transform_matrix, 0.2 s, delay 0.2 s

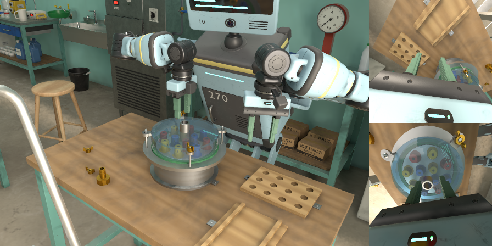R 405 -13 1072, -1 1 -100, -100 -5 1, 46. L 482 315 1118, 1 -1 -100, 52 -85 1, 46. Base. Camera 1208 618 1522, -71 -55 -43, -62 79 1
right matrix: 0.051 -0.999 -0.009 0.405 -0.999 -0.051 0.011 -0.013 -0.012 0.008 -1.000 1.072; gripper: 0.046
left matrix: 0.854 0.521 0.008 0.482 0.521 -0.854 -0.010 0.315 0.001 0.013 -1.000 1.118; gripper: 0.046
base: 0.000 0.000 0.000

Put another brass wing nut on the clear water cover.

right matrix: 0.271 -0.962 -0.001 0.482 -0.962 -0.271 0.005 -0.084 -0.006 -0.001 -1.000 1.072
left matrix: 0.648 0.761 0.000 0.443 0.761 -0.648 -0.008 0.392 -0.007 0.005 -1.000 1.108
